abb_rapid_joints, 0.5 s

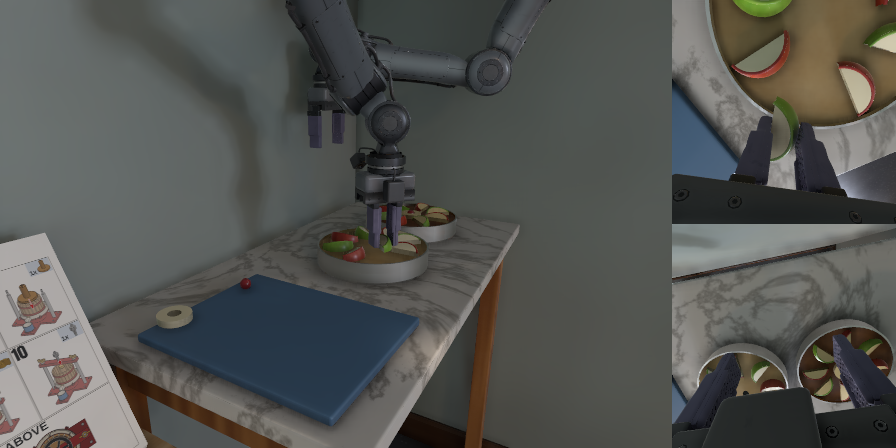R joints 18 -6 -25 85 9 -103 16, 497 -57 230, 0 0 -100, 0 -100 0, 94. L joints 50 39 -109 107 -52 -42 -73, 241 172 89, 0 0 -100, -66 -75 0, 25. Torso joints 785. Base. Camera -70 886 351, 48 -83 -29, -87 -50 0
T_ROB_R: MoveAbsJ [17.6,-5.8,-24.6,84.7,9.3,-103.4,16.1], vmax, fine, tool0;
T_ROB_R: g_MoveTo 94.0;
T_ROB_L: MoveAbsJ [49.6,39.2,-108.8,106.8,-52.0,-41.5,-72.7], vmax, fine, tool0;
T_ROB_L: g_MoveTo 25.4;
Set_torso [785.4];
Set_base [0.0,0.0,0.0];

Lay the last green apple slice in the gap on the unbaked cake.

T_ROB_R: MoveAbsJ [17.6,-5.9,-24.6,84.7,9.3,-103.3,16.1], vmax, fine, tool0;
T_ROB_L: MoveAbsJ [50.1,31.8,-109.1,102.0,-54.3,-40.7,-72.5], vmax, fine, tool0;
T_ROB_L: g_MoveTo 24.1;
Set_base [-0.1,0.0,0.0];
